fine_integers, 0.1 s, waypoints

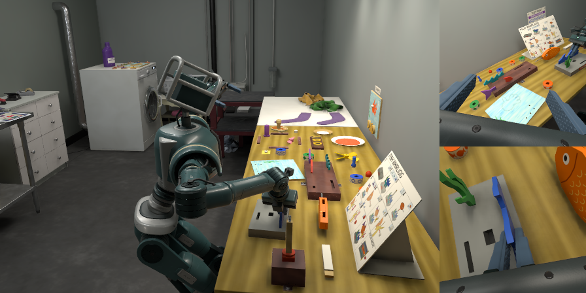R 343 -290 58, 25 52 -82, 89 -45 -1, 10. L 252 327 341, 69 -67 -27, -71 -55 -44, 110. Base. Camera 11 -1470 709, 9 94 -32, 99 -11 -3
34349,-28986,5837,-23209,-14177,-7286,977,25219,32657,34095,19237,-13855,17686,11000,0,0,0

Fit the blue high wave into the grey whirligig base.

34217,-29185,5841,-24026,-13122,-7455,0,25277,32684,34071,19241,-13849,17679,11000,8,8,3
